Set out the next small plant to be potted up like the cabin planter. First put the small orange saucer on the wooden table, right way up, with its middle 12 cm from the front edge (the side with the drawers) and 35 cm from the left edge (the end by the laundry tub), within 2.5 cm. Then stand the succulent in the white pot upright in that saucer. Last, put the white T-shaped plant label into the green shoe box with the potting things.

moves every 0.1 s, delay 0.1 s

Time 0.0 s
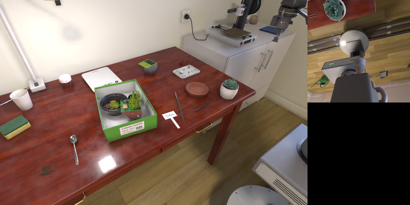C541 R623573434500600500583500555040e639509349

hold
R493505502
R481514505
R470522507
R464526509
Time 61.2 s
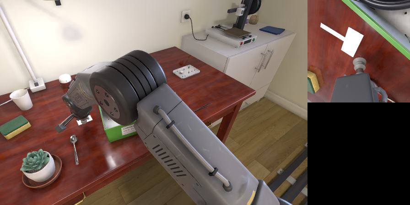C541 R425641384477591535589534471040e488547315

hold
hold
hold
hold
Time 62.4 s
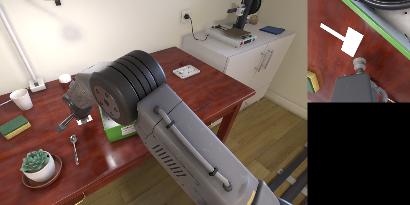C541 R425641384477591535589534471040e488547315

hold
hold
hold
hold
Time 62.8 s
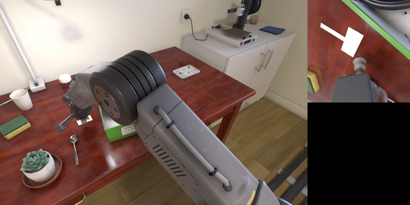C541 R425641384477591535589534471040e488547315

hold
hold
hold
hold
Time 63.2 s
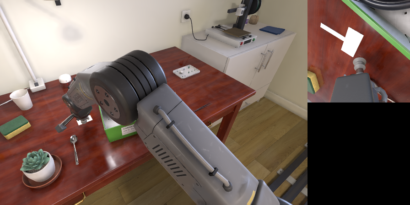C541 R425641384477591535589534471040e488547315

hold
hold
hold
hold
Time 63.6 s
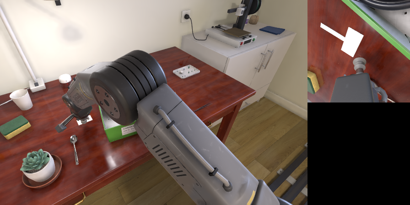C541 R425641384477591535589534471040e488547315

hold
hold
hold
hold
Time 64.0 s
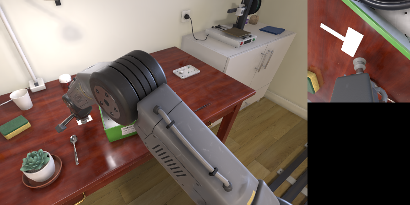C541 R425641384477591535589534471040e488547315

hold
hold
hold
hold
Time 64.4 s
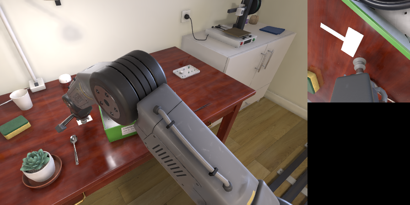C541 R425641384477591535589534471040e488547315

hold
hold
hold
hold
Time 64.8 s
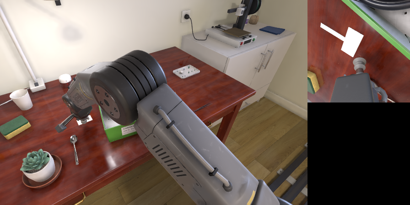C541 R425641384477591535589534471040e488547315

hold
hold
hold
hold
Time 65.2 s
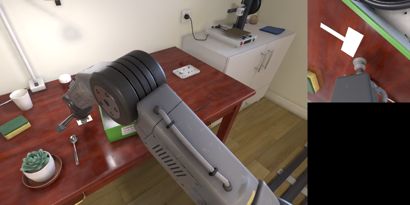C541 R425641384477591535589534471040e488547315

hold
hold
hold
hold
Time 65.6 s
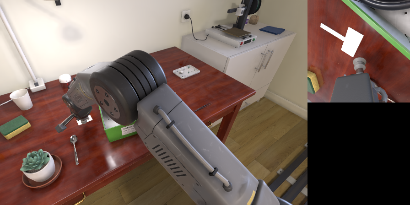C541 R425641384477591535589534471040e488547315

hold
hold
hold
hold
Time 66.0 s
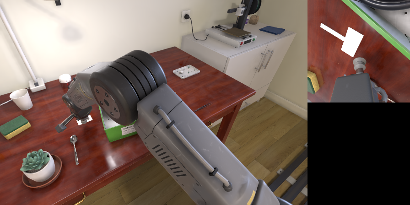C541 R425641384477591535589534471040e488547315

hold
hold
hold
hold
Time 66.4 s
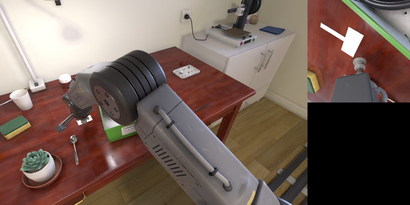C541 R425641384477591535589534471040e488547315

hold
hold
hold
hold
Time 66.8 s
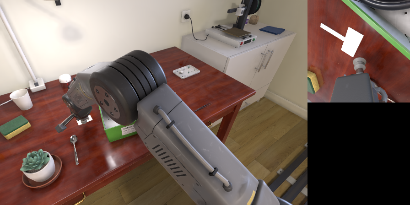C541 R425641384477591535589534471040e488547315

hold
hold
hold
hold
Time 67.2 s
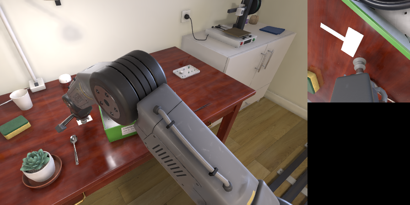C541 R425641384477591535589534471040e488547315

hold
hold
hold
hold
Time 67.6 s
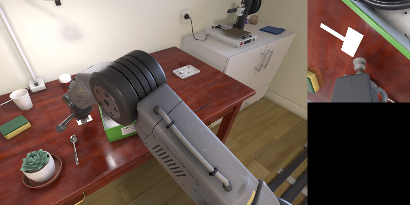C541 R425641384477591535589534471040e488547315

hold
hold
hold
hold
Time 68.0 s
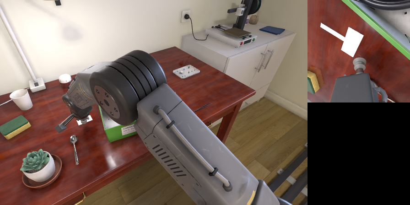C541 R425641384477591535589534471040e488547315

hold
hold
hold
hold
